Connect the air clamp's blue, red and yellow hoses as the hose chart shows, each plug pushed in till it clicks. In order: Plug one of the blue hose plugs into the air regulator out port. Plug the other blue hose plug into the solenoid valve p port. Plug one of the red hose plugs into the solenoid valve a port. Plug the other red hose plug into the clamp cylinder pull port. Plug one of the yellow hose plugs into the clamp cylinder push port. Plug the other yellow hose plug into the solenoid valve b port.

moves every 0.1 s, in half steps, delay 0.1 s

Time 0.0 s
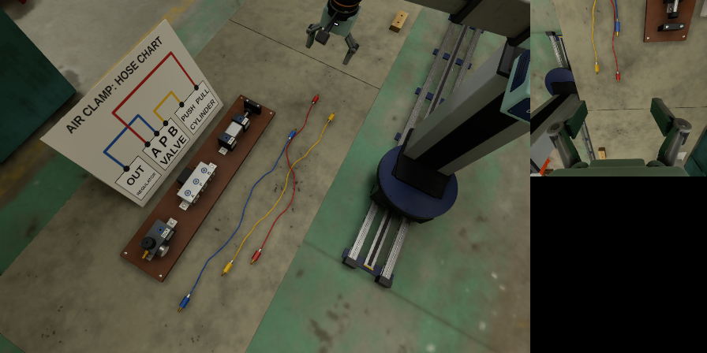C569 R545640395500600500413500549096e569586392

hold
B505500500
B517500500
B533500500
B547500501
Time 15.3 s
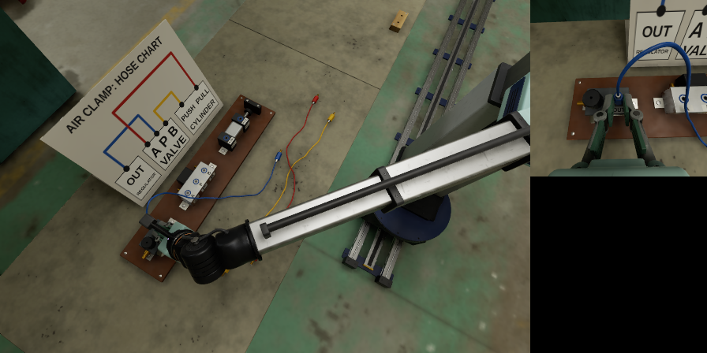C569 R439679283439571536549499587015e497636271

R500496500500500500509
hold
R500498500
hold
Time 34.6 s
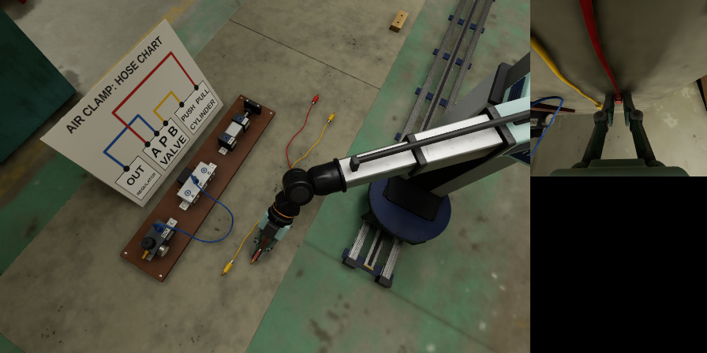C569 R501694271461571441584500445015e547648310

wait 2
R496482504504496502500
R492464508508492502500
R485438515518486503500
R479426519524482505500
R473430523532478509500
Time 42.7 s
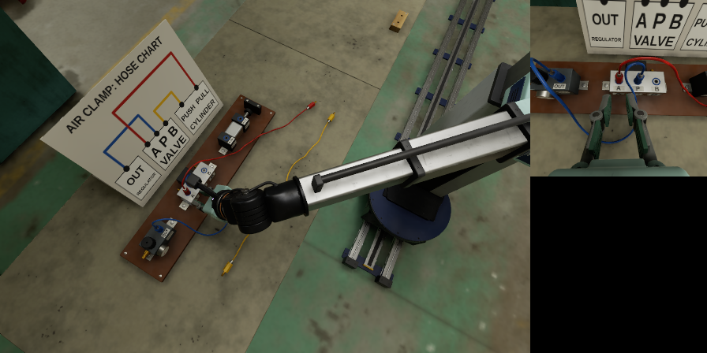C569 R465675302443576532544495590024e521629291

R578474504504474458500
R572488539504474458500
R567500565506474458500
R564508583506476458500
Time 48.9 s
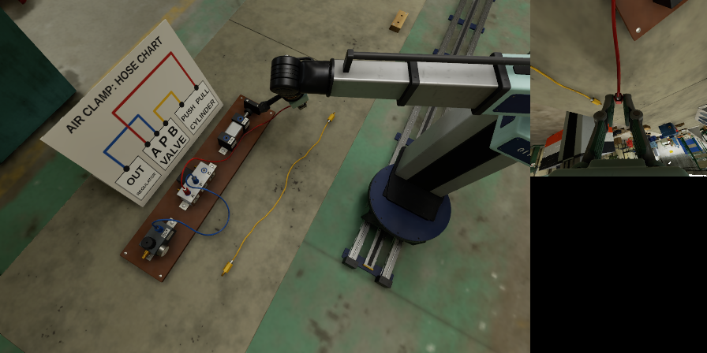C569 R531676382529589534457480588015e539624360

R456484466496524542500
R456482466494524542500
R458482466494526542500
R458484464494526544500
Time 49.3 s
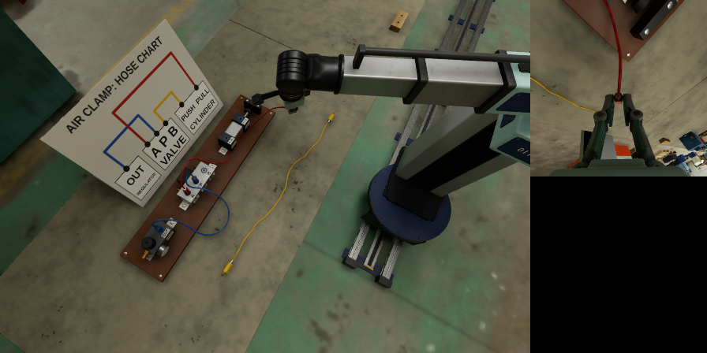C569 R523674376511595529475474593015e542618358

R458482464496526544500
R456482464496524544500
R456482466494524544500
R456482466494524544500
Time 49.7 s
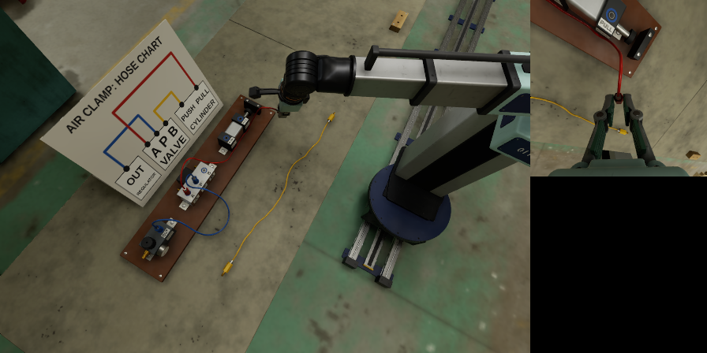C569 R517671371493596526494473596015e546615354

R458482466494526544500
R456484466496526544500
R457486470496526542500
R451492480496524542500
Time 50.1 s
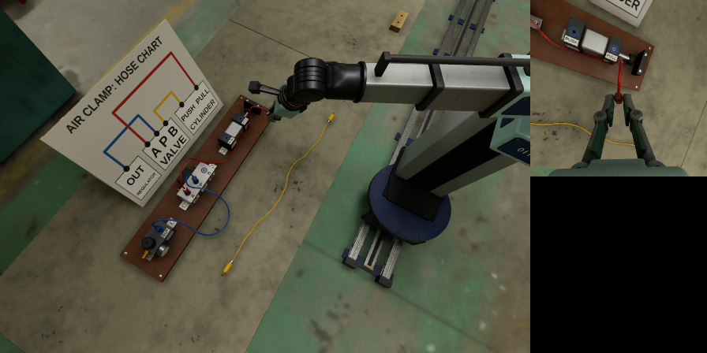C569 R509668365471592527517478596015e550614350

R447498490494524544500
R440508505494524544500
R437514517494524544500
R435522527496524540500
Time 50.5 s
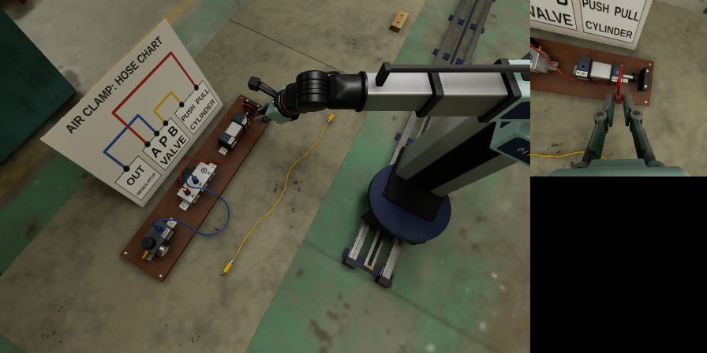C569 R500668363453583529535487593015e552618346

R437524531496522538500
R447522526497518530500
R461518520497512522500
R479510513499506514500
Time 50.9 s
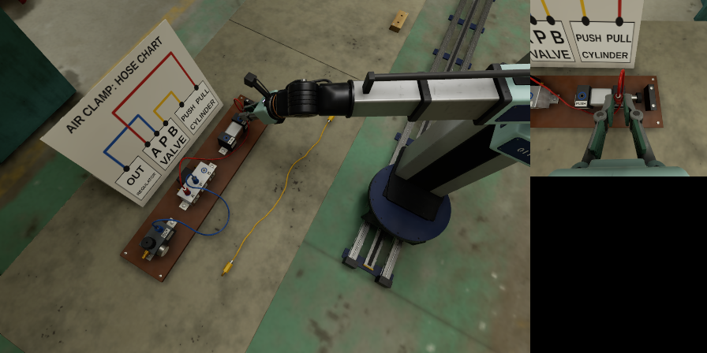C569 R490672368441573534548498588015e549626348

hold
hold
R500500500
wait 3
R500506502502500498500
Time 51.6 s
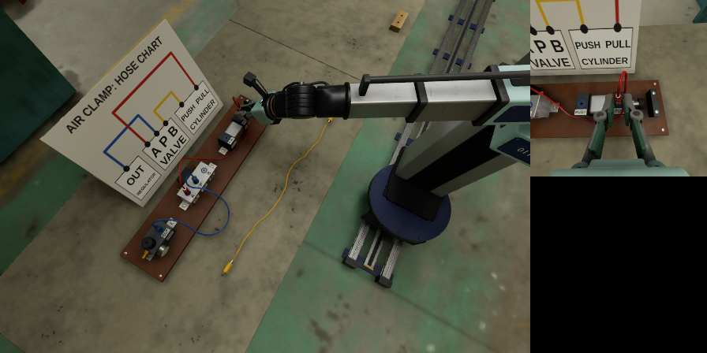C569 R488672369438570535549500587015e548629349

R500512504506500496500
R500518502
R500518500504502496500
R500516500
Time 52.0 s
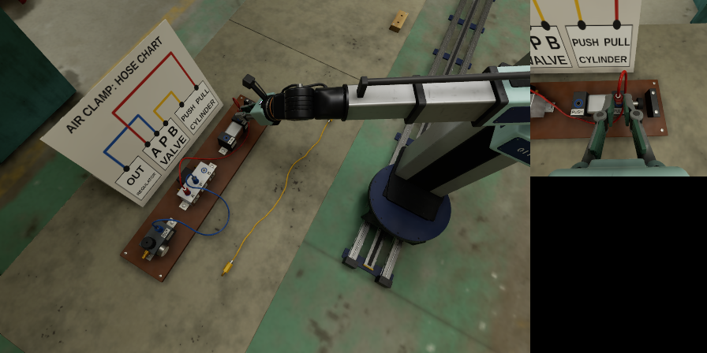C569 R488674370439571536549497587015e548630348

R498514500500500498500
hold
R500510502
hold
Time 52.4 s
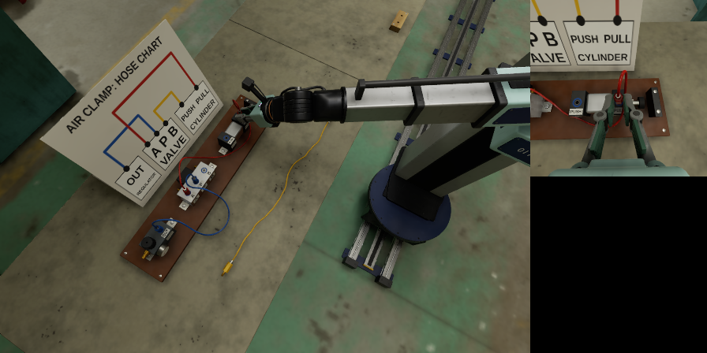C569 R488676369440571537549497587015e547632348

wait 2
R500512502
R500518504
R498524504498502496500
R498526504
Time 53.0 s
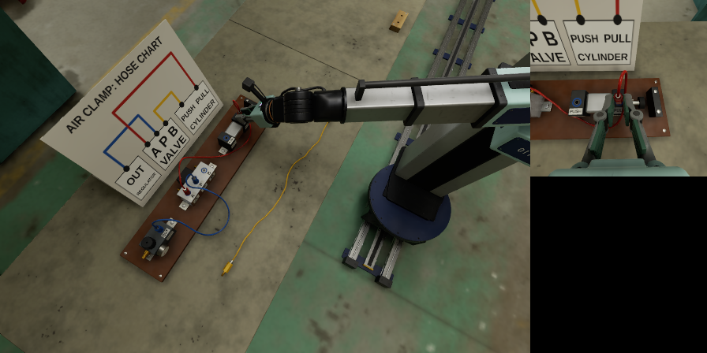C569 R488677369439571537549497587015e547633348

R498530504
R498534504
hold
hold
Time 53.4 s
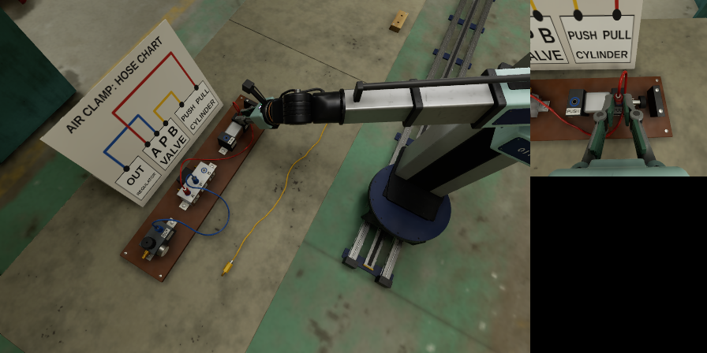C569 R488679369440571537549497587015e547634348

R498516502
R500506502500500496500
R500500500
R500496500500500498500
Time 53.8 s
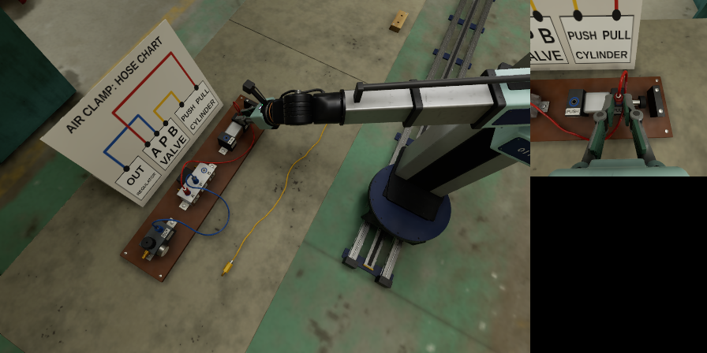C569 R488679370439570537549497587015e547635348

hold
hold
hold
R502496500500500500510
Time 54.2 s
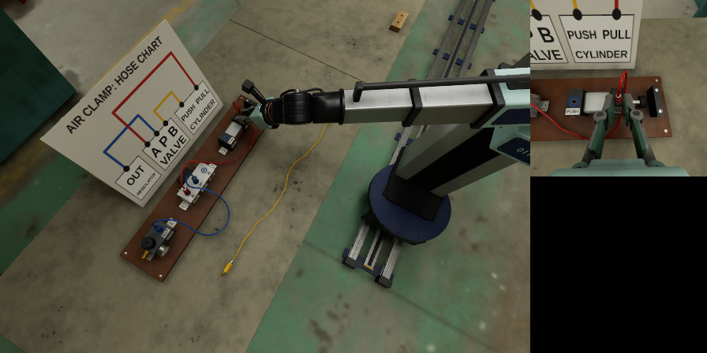C569 R488679370440571537549497587015e547634348

R502496500500500500509
hold
hold
hold
hold
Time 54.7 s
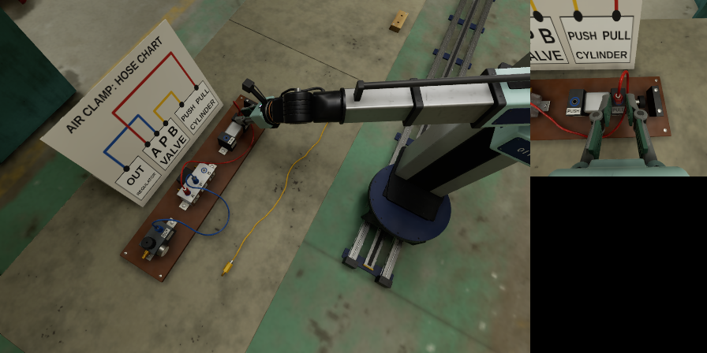C569 R488678370440571537549497587024e547633348

hold
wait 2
R516496491502498498500
R531488483502494492500
R551480472503488484500
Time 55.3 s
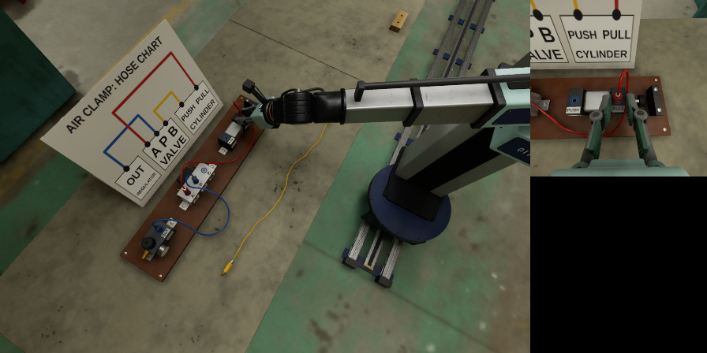C569 R489678369440571537549496587024e547633348

R560474465505482476500
R560474465509478468500
R555474469508476464500
R547476474508474460500
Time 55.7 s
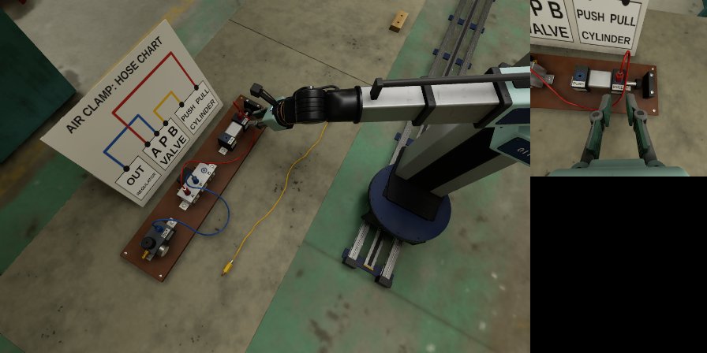C569 R499674363447578534539487591024e553627345

R543476476508472460500
R543478478508472460500
R545480480508472460500
R545486486508474460500
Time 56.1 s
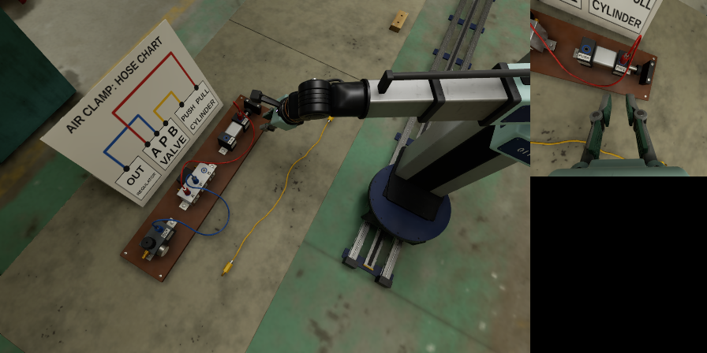C569 R506670360461587530520476595024e553619343

R548494492508474460500
R548502502510474459500
R551506510510472459500
R551512516510472459500
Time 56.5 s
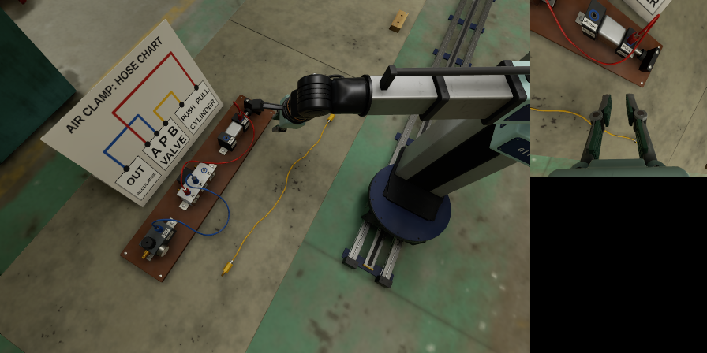C569 R514669358477593530499469595024e552615342

R551514518508472460500
R551516518508474460500
R551516520508474460500
R551516520510474459500
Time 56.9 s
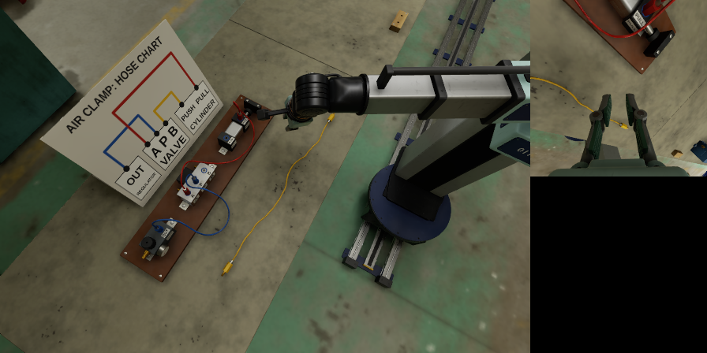C569 R522671361492594532479467592024e551616343

R551516520510472459500
R551516518508472460500
R551516520508472460500
R551516520508474460500
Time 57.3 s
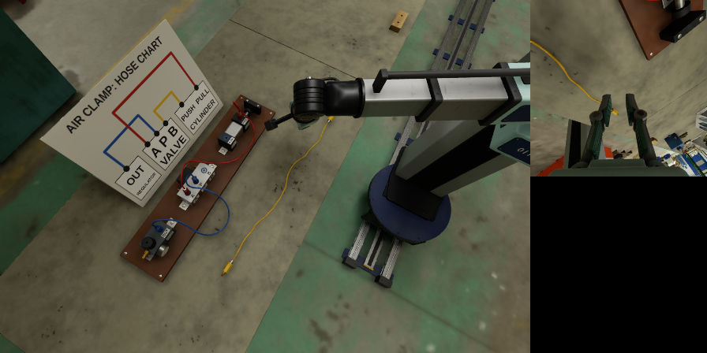C569 R531674364510592538454470584024e551619343

R551516520510474459500
R553516520510474459500
R555520519510472459500
R557524521508472460500
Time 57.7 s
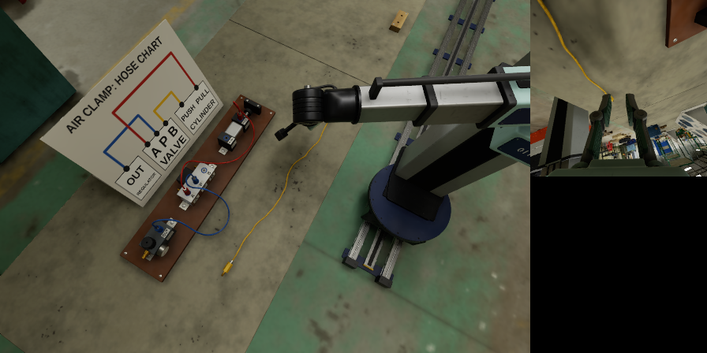C569 R540676368524586545436479574024e551624343

R559530521508474460500
R559534523508476462500
R555536521508478466500
R545530518507482472500
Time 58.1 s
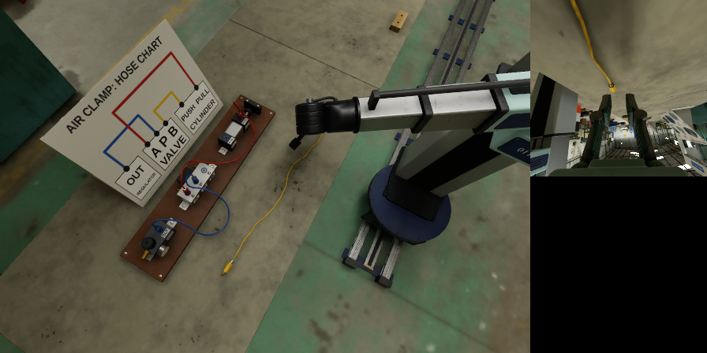C569 R550681372535577554422492562024e554632342

R535524514505486480500
R520514509503492488500
hold
hold
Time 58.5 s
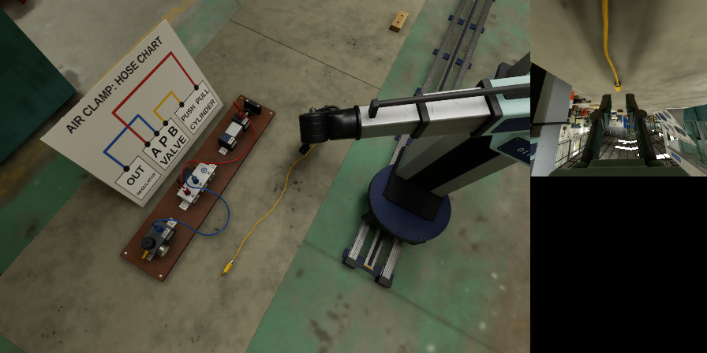C569 R555685374539571559417499556024e557639341

hold
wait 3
R509512512
R517524523500498500500
R524536533
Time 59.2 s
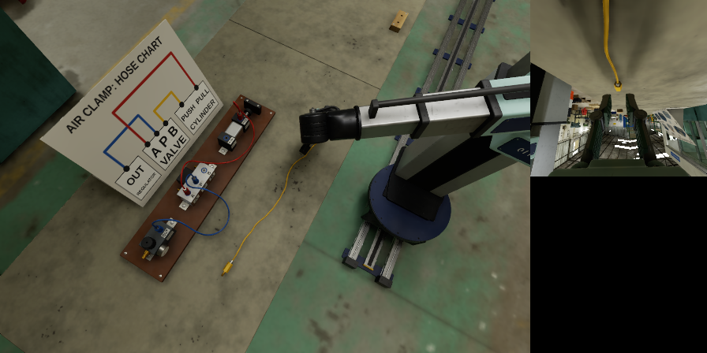C569 R556686374539571559417499556024e558640341

R524542533
R517538525
R511530516
R504518508498500500500
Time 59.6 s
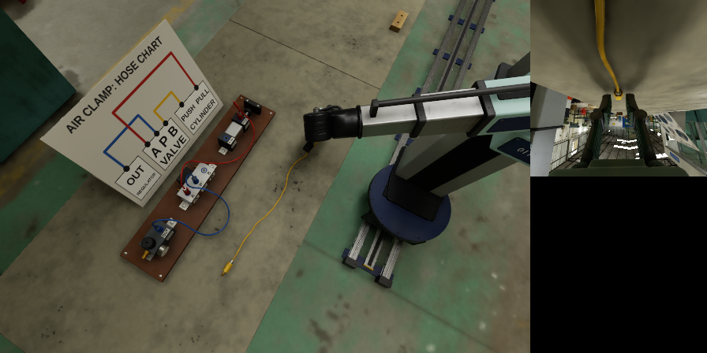C569 R560693380539570559417500555024e561645345

hold
hold
hold
R500500500500500500490
R500500500500500500490
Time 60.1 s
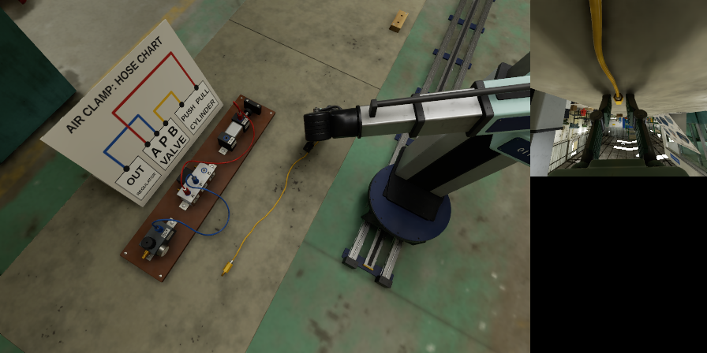C569 R560694380539571559417500555024e562647347

R500500500500500500490
hold
R500500500500500500492
R500500500500500500492
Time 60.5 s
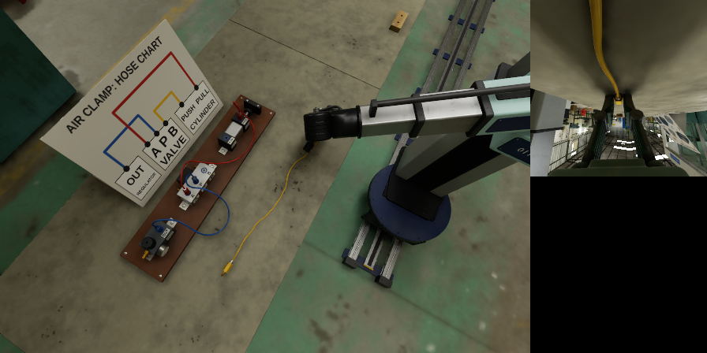C569 R560694380539571559417500555015e562647347

R500500500500500500492
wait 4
R494484496500502502500
R483464489498504506500
R467436480497510514500
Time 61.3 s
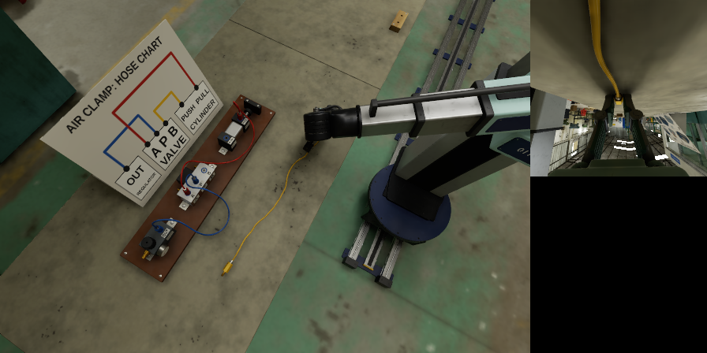C569 R560694380539571559417500555015e562647347

R451422470495514522500
R440426467493522530500
R436442463492526536500
R436464463490528539500
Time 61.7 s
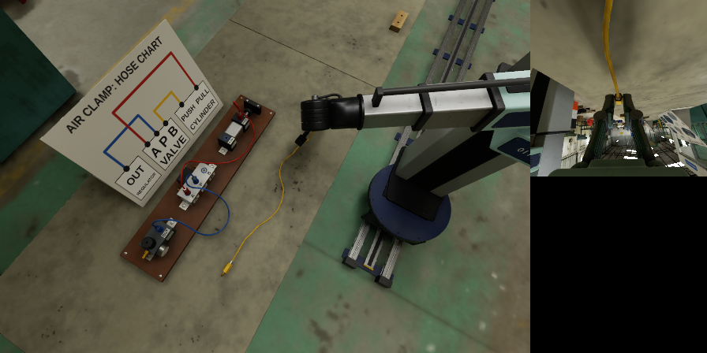C569 R551681375534578553423491563015e557634345

R436478463490528541500
R436484465490528541500
R438486465490528541500
R438486465490528541500
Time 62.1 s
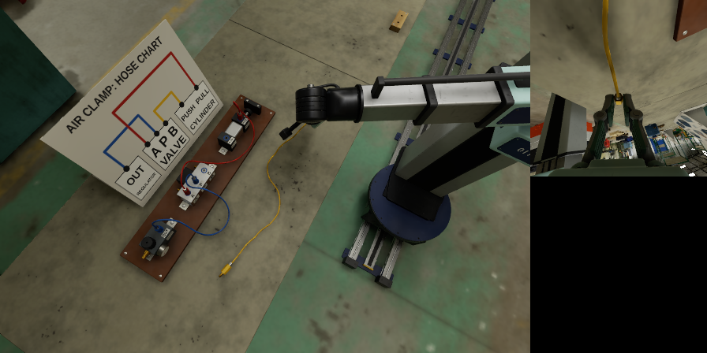C569 R541677369523587544438478575015e553625344

R438486465490528541500
R438486465490528541500
R438484465490528543500
R438484465490528543500
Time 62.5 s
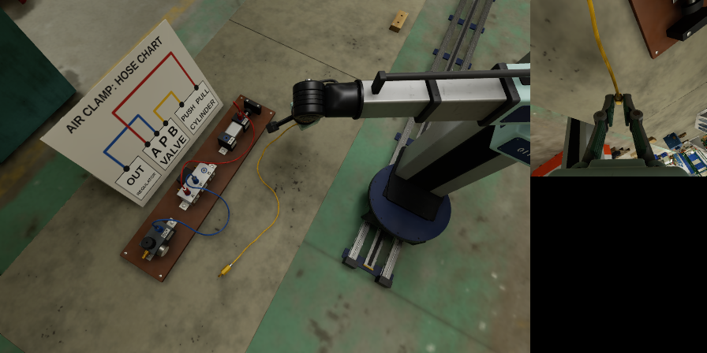C569 R530675363509593536457471585015e551620343

R436484465490528543500
R436486465490528541500
R436484465490528541500
R438484465490528541500
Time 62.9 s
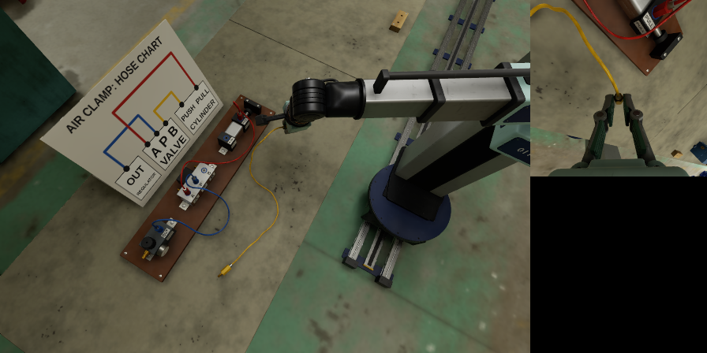C569 R520672358492595531479468592015e550617341

R438484465490528541500
R438484465490528543500
R436484465490528543500
R436484467490528543500
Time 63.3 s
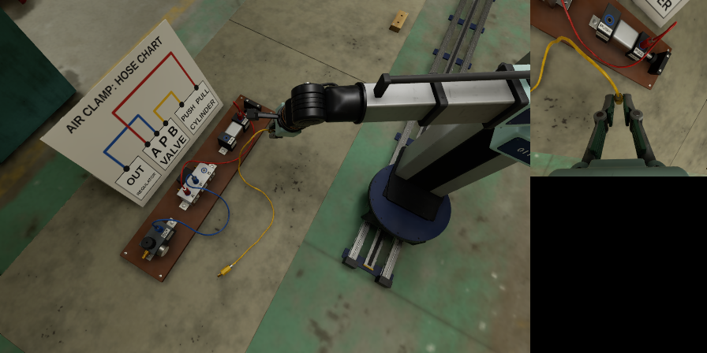C569 R510669352475592529502471596015e549616337

R436484469490528541500
R435488473490528541500
R433492479490526541500
R428502493492526540500
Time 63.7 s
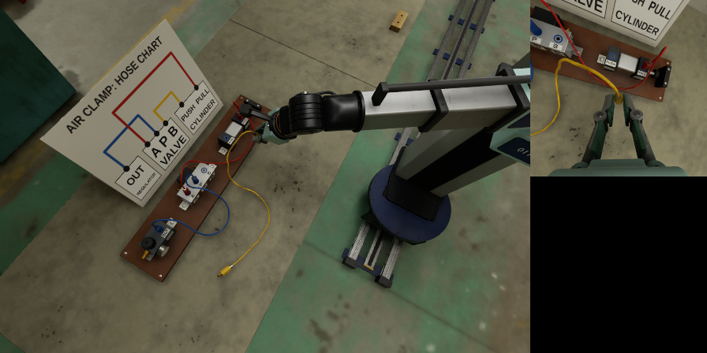C569 R499667347458586529524480595015e548616333

R424512508492528540500
R421522522492526540500
R423528530492524536500
R435524531493520530500
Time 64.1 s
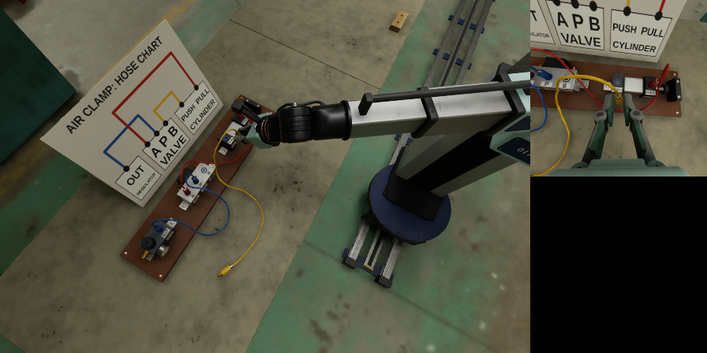C569 R486669348444576533542492590015e543622331

R453520526495514522500
R473512515
R488506507498504506500
R496502502
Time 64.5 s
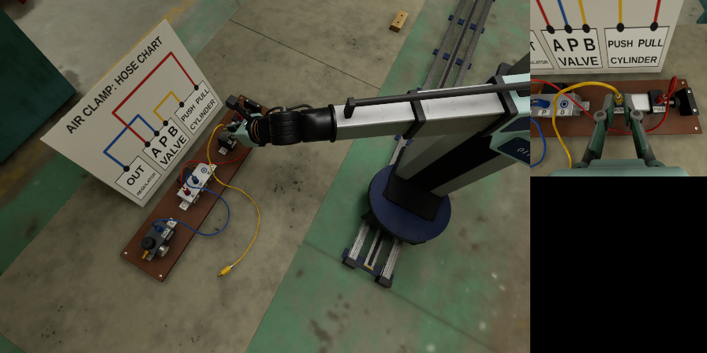C569 R479672352438570535549499587015e539629333

hold
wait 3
R502506500
R502512502498500500500
R502518502
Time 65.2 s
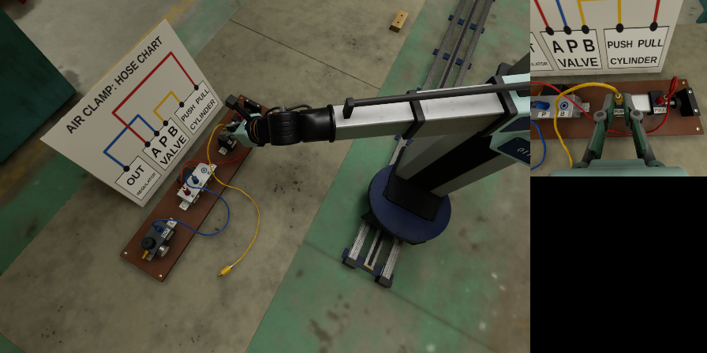C569 R478672352438570536550500587015e538629334

R500518502
R498516500
R498516500498500498500
R498516500
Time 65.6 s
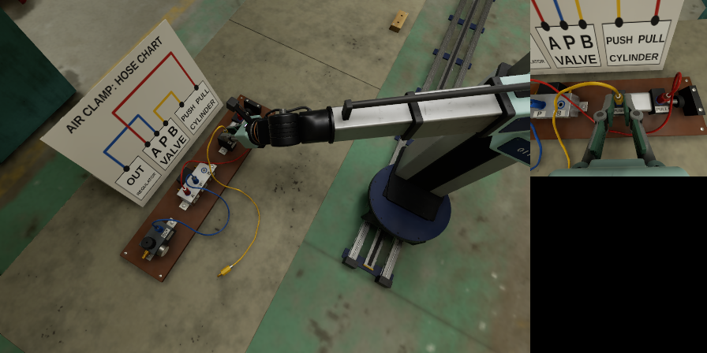C569 R478675352438570535550501587015e538632334

R500520502
R498526502
R498528502
R498530502498500496500
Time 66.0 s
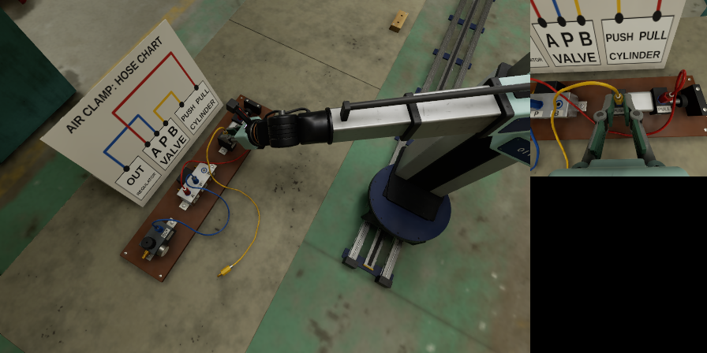C569 R478677352438570534550501587015e538633334

R496532502
R496530502
R498522502
R498514500498500496500
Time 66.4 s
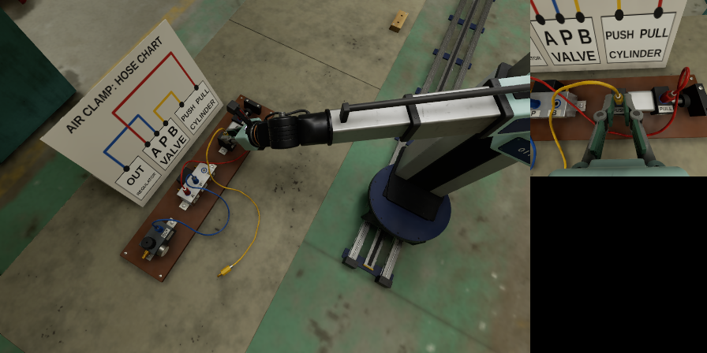C569 R478679352438570534549502587015e538635334

R500506500500500498500
R500500500
R500496500
R500494500
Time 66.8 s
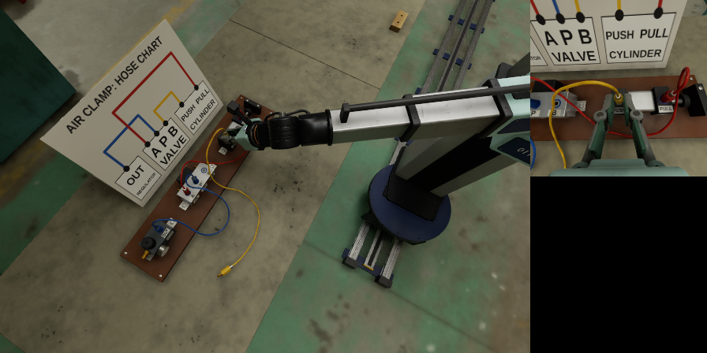C569 R478679352437570534549501587015e538635334

hold
hold
R502496500500500502510
R502496500500500502509
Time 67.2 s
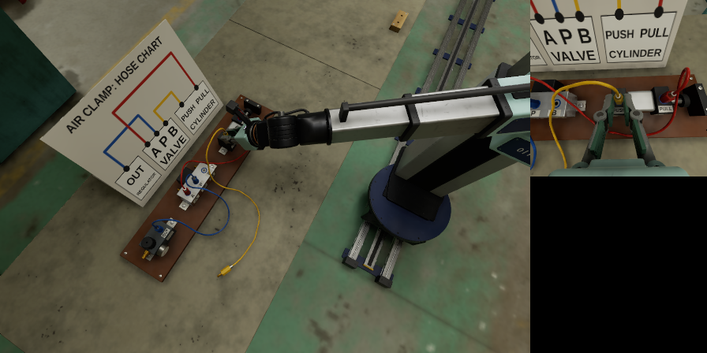C569 R478679352438571534550501587015e538634334

hold
hold
hold
hold
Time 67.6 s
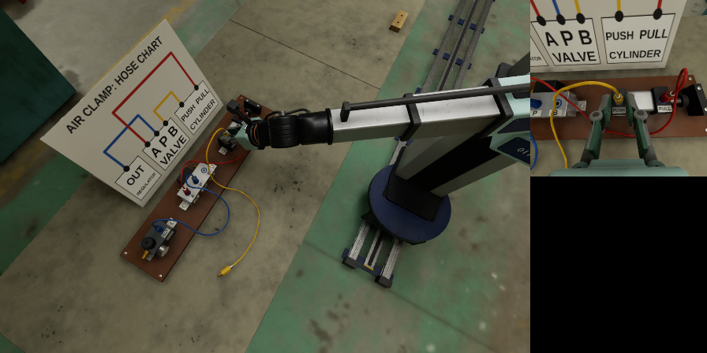C569 R478678352438571534549501587024e538634334

R500500500
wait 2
R516494491498502500500
R533488480494506498500
R555478469486512499500
R566472463478520499500
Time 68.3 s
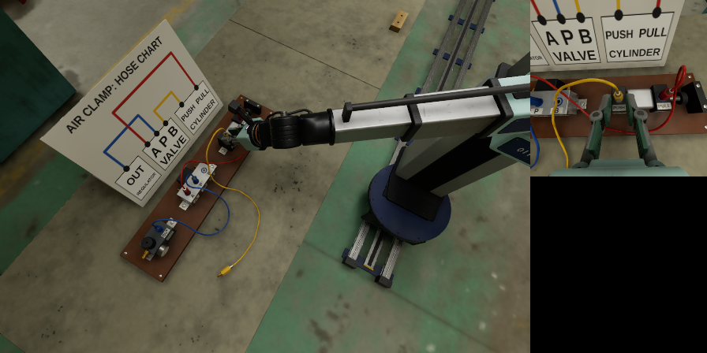C569 R480677351438571534550502586024e540633333

R566468461470526499500
R562468463464530498500
R554470465462532498500
R548472466462532498500
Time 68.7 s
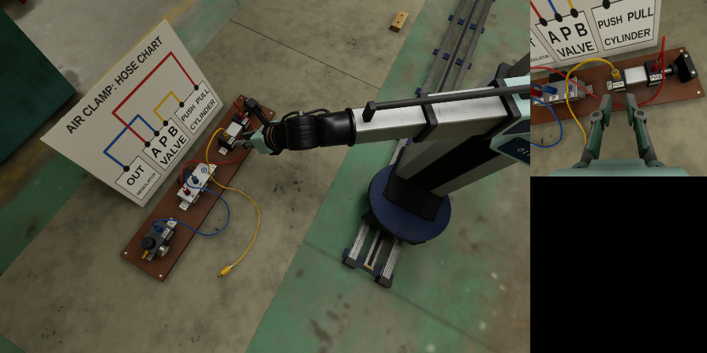C569 R491672345443576531561514578024e548626330

R540478462462532498500
R530486457462532496500
R518494449462532496500
R507502442462532498500
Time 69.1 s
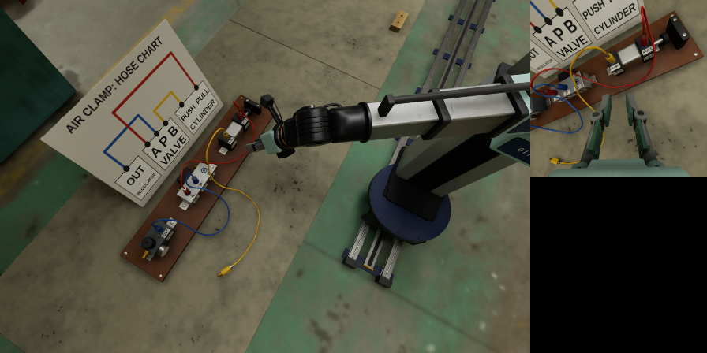C569 R498668339449583523574529560024e552619328

R497508438462530498500
R491510434460530498500
R489510434460532498500
R489512432460532498500
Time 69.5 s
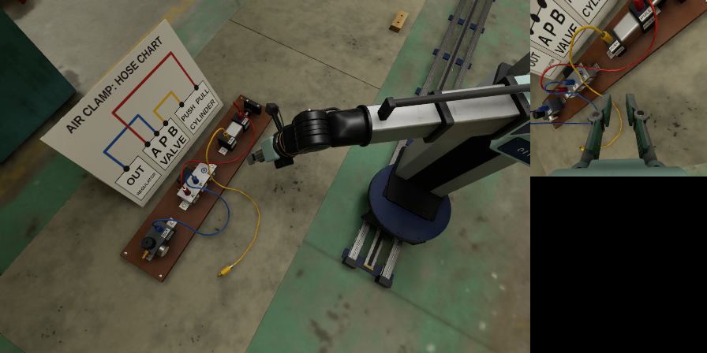C569 R499669329454588513584539538024e550618325

R489512432462532498500
R489512432462532498500
R489512432462532498500
R489512432462532498500
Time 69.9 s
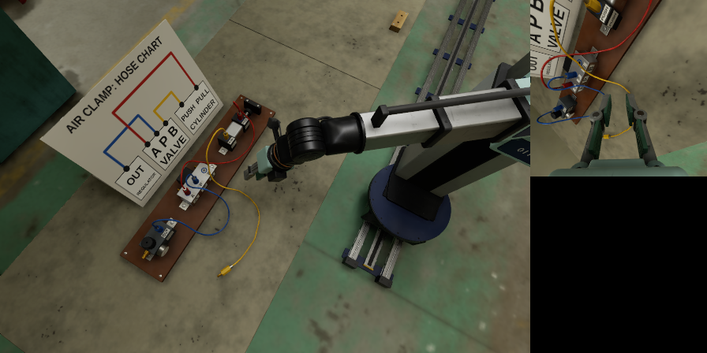C569 R497671318456590502589543512024e546618321

R487512433462530498500
R487512431460530498500
R487510431460532498500
R489510432460532498500
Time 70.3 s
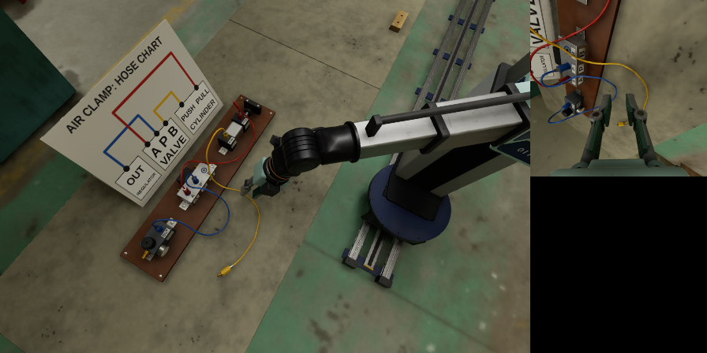C569 R495673306456589490590542486024e544620317

R489510432462532498500
R487510435462532498500
R487512433462532498500
R487512433462532498500
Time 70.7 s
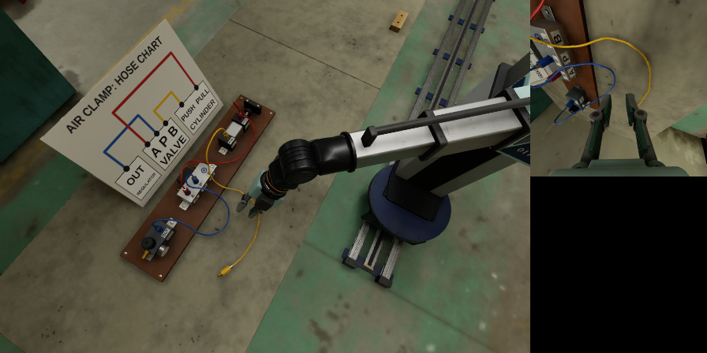C569 R493675295455586478585535461024e543623312

R489512432462532498500
R489514432462532498500
R487518429460530500500
R486526425462530500500
